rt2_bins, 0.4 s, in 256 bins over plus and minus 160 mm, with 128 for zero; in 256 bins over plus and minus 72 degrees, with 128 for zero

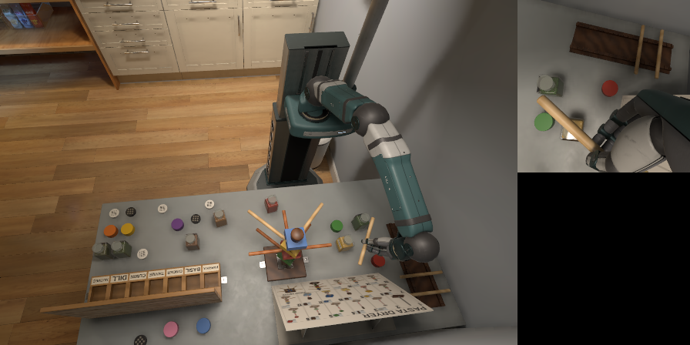R 626 57 226, -45 -54 -71, 27 67 -69, 6, tips 15 36 124, 20 58 125, 4 57 125. Base. Camera 843 -357 1115, -50 9 -86, 12 99 3

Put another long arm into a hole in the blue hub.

0 125 100 145 123 128 100 255 128 128 128 128 128 128 128 128 128 128 128 128
